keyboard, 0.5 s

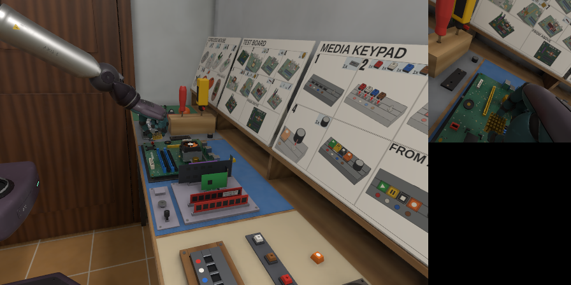R -171 299 769, 7 98 19, 95 -12 28, 13, tips 15 27 123, 15 66 124, 6 45 63, -10 43 56, -22 42 51. Base. Camera 372, 2 38 92, 100 -6 0

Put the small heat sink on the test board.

> a14 f22 w6 q2 j3 x13
